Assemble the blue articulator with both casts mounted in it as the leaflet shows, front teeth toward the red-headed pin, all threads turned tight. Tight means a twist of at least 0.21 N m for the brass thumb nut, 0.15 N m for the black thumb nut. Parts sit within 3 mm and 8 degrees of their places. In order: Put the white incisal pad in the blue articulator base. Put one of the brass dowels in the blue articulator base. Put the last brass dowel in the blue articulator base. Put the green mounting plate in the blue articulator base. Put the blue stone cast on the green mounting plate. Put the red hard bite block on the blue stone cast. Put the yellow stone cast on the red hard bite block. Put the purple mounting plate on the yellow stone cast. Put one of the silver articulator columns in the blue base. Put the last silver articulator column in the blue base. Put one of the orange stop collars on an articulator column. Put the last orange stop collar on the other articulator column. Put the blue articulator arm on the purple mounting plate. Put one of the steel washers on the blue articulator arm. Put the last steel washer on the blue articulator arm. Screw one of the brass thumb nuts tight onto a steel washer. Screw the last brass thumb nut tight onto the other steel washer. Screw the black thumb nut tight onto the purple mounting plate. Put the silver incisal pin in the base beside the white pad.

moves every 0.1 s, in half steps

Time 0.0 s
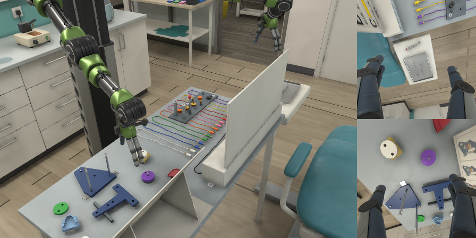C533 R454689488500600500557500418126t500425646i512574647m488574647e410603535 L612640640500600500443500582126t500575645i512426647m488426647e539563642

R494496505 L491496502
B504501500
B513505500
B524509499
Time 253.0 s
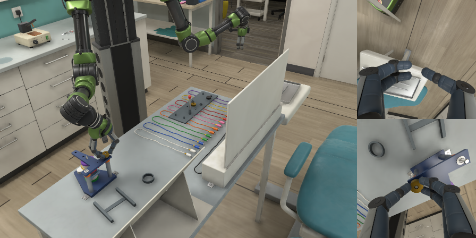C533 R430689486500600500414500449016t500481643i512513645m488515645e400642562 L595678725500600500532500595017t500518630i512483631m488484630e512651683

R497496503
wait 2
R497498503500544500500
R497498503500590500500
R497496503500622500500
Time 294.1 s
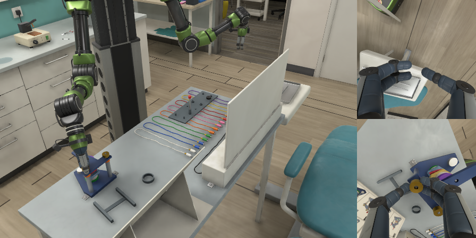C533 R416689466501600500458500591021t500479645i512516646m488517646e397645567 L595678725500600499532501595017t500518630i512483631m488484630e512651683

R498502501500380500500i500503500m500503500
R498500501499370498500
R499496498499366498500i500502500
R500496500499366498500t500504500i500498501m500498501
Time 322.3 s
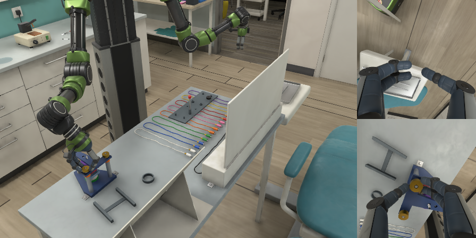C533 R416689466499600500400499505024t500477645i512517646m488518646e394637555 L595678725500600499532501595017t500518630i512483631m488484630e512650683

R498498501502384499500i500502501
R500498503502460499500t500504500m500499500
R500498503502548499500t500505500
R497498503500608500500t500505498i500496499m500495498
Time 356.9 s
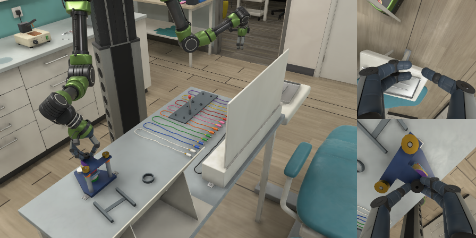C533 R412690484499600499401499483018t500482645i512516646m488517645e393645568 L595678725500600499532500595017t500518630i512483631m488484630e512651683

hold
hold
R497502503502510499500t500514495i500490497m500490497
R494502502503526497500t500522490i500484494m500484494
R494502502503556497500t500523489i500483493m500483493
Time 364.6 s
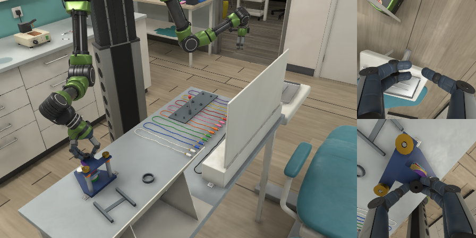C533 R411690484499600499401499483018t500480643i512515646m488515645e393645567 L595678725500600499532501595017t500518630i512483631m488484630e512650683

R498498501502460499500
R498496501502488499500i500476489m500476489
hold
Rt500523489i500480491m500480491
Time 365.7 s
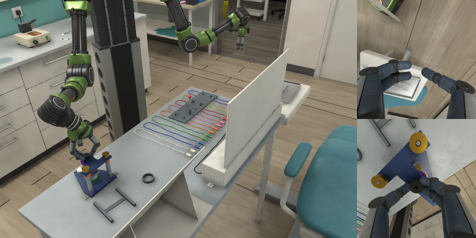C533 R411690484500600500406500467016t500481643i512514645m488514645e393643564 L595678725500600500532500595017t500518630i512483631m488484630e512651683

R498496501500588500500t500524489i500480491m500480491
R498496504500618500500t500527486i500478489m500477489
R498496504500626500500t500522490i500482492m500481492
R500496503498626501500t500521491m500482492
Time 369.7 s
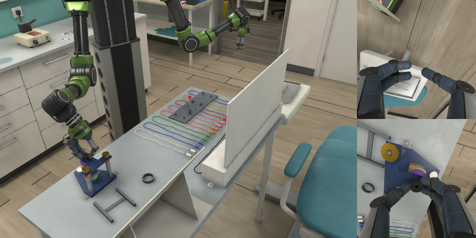C533 R411690484500600501404499527018t500481645i512516646m488516646e392648574 L595678725500600500532500595017t500518630i512483631m488484630e512651683

R500498503500628500500t500523488m500481492
R500498503498628501500t500523489i500480491m500483493
R500498503497620500500t500517493i500486495m500488496
R500496503496582501500t500506499i500495499m500496499
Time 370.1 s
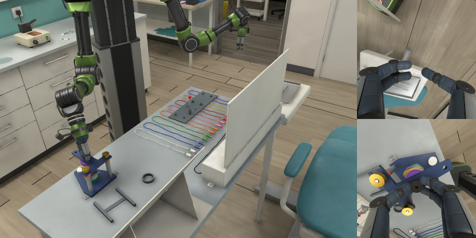C533 R411690484500600501457499590016t500481644i512515646m488514646e394651583 L595678725500600500532500595017t500518630i512483631m488484630e512651683

R500496503497534500500t500499500i500501500m500501500
R500498503498468501500t500498500i500502500m500502500
R498498501500416500500t500497500i500503500m500503500
R497498500500386500500i500503500m500503500
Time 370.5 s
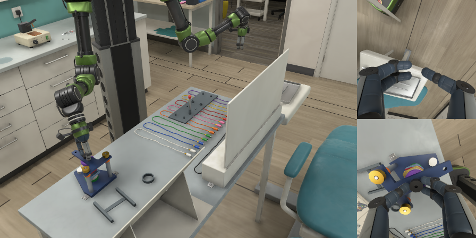C533 R412690485499600501438499578023t500477645i512518646m488517646e394651583 L595678725500600499532501595017t500518630i512483631m488484630e512650683

R497498500499376498500t500498500i500503500m500503500
R497498500499374498500
R499498498500374497500t500503501i500497500m500498501
R499498498502374499500i500497500
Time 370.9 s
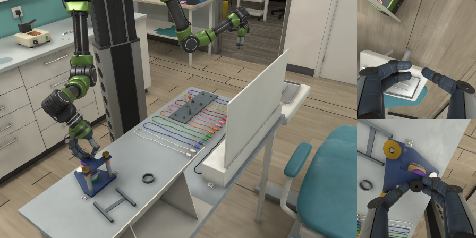C533 R412690485499600500401499511024t500477645i512518646m488518646e393648574 L595678725500600499532501595017t500518630i512483631m488484630e512650683

R499498498502388499500
R497498500502462499500t500501500i500499500m500499500
R498498501502546499500t500513495i500490497m500491497
R497498503500604500500t500523490i500482493m500483493
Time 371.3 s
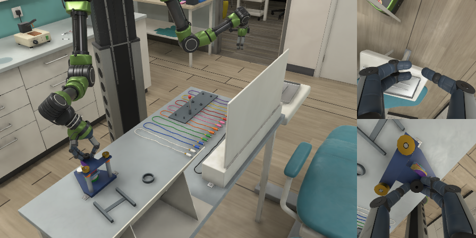C533 R411690484500600500400500498019t500480645i512517647m488516647e392645568 L595678725500600500532500595017t500518630i512483631m488484630e512650683

R498498504500622500500t500524488i500481492m500481492
R498498504500626500500t500522490
R500498503500628500500t500520492i500482493m500484494
R500498503497628500500t500519492i500483493m500485494
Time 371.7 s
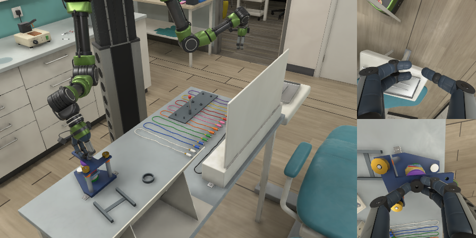C533 R411690484500600502428499570017t500481645i512516646m488515646e393650579 L595678725500600500532500595017t500518630i512483631m488484630e512651683

R500496503497620500500t500514495i500487496m500489496
R500496503496582501500t500505499i500496499m500496499
R500496503497532500500t500499500i500501500m500501500
R500498503498468501500t500498500i500502500m500502500
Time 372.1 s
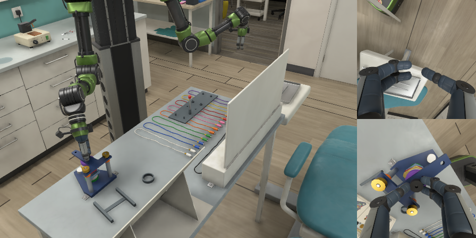C533 R411690484500600500465500594020t500480645i512517647m488515647e395652585 L595678725500600500532500595017t500518630i512483631m488484630e512651683

R497498503500416500500t500498499i500503499m500503499
R497498500500386500500t500498500i500504500m500504500
R497498500499376498500t500498499i500503500m500503500
R499500498499374498500
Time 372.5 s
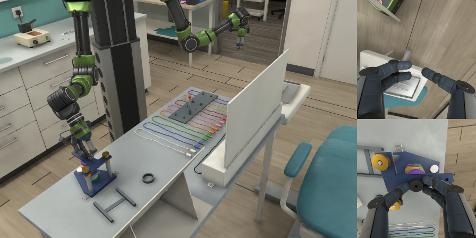C533 R412690485499600500413499548026t500477645i512521646m488519646e393650579 L595678725500600499532501595017t500518630i512483631m488484630e512650683

R499498498500374497500t500503500i500496500m500497500
R499498498502374499500t500503501
R497498500502382499500
R497498500502418499500t500504500m500501500
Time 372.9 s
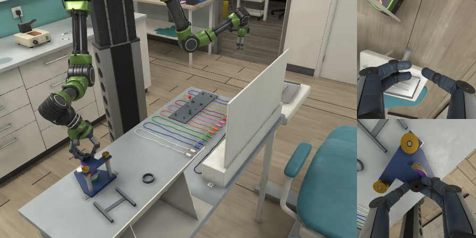C533 R412690484500600500403499475022t500479645i512518646m488517646e393645567 L595678725500600499532501595017t500518630i512483631m488484630e512650683

Rt500505498i500496499m500496499
R498498501t500518493i500486495m500486495
Rt500525487i500480491m500479491
R498498501500500500500t500519492i500485494m500484494
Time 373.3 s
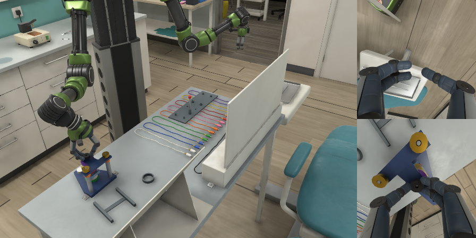C533 R412690484500600500406500466016t500482644i512516646m488515646e393643564 L595678725500600500532500595017t500518630i512483631m488484630e512651683

R498498501500508500500t500517493
R497496500500544500500t500516494i500486495m500486495
R496498501500586500500
R497498503500614500500t500516494i500487495
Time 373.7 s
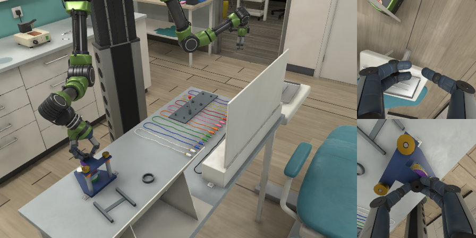C533 R411690484499600501400499498017t500482644i512516646m488515646e392645568 L595678725500600500532500595017t500518630i512483631m488484630e512651683

R498498504499624498500
R500498503497626500500t500519492i500485494m500484494
R500498503498626501500t500521491i500483493m500483493
R500498503498626501500m500483493
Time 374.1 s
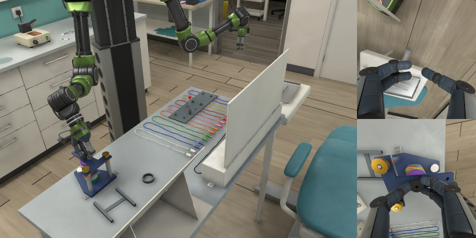C533 R411690484500600501428499570016t500482644i512515646m488514646e393650579 L595678725500600500532500595017t500518630i512483631m488484630e512651683

R500498503497620500500t500516493i500487495m500487495
R500498503497582500500t500506498i500496498m500496498
R500496503497532500500t500499500i500501500m500501500
R498498504498466501500t500498500i500502500m500502500
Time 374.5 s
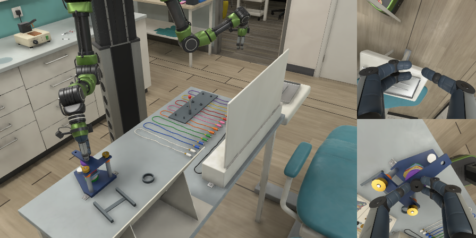C533 R412690484501600500464500593020t500480645i512517646m488516646e395652584 L595678725500600500532500595017t500518630i512483631m488484630e512651683

R498498504501416502500t500497500i500503500m500503500
R497498503500386500500t500498500i500503500m500503500
R497498500499376498500t500498500
R497500500499374498500
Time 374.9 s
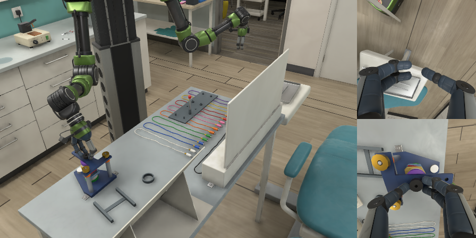C533 R411690485499600500413499549025t500477645i512520646m488519646e393650579 L595678725500600499532501595017t500518630i512483631m488484630e512650683

R499498498500374497500t500502501i500497501m500498501
R499498498502374499500t500503500m500497500
R499498498502388499500
R497498500502462499500t500504500i500498500
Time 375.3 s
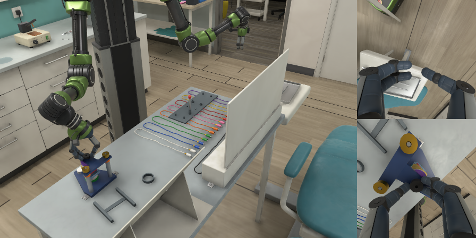C533 R412690484500600499402499478022t500479645i512518647m488517647e393645567 L595678725500600500532500595017t500518630i512483631m488484630e512650683

R498498501502546499500t500505499i500494498m500495499
R497498503502604499500t500516494i500485494m500487495
R498498504500622500500t500525488i500478490m500479491
R498498504500626500500t500523489i500480491m500482492
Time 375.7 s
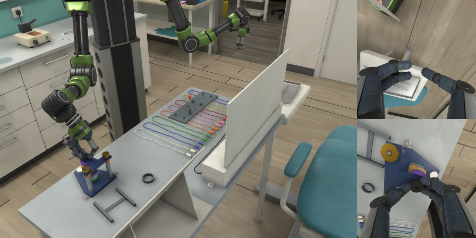C533 R411690484500600501407499536017t500481644i512516646m488514646e392648574 L595678725500600499532500595017t500518630i512483631m488484630e512651683

R500498503498628501500t500521490i500481492m500483493
R500498503498628501500t500520491i500482493m500484494
R500496503497620500500t500515494i500487495m500488496
R500496503497582500500t500505499i500495499m500496499
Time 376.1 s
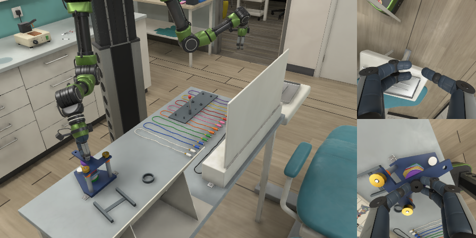C533 R411690484500600501458499591017t500481644i512516646m488514646e394651583 L595678725500600500532500595017t500518630i512483631m488484630e512651683

R500496503497532500500t500499500i500501500m500501500
R500498503498468501500t500498500i500502500m500502500
R498498501498416501500t500498499i500503499m500503499
R497498500500386500500t500498500i500503500m500503500
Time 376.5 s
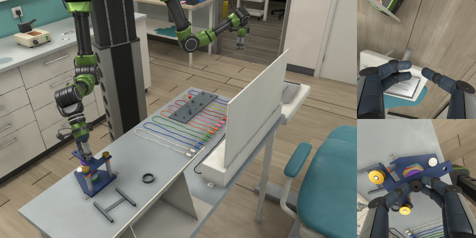C533 R412690485499600501438499578023t500478644i512519646m488516646e394651583 L595678725500600499532501595017t500518630i512483631m488484630e512650683

R497498500499376498500t500498500m500503500
R499498498500374497500i500502500
R499498498500374497500t500502501i500496500m500498501
R499498498502374499500t500503501i500496500
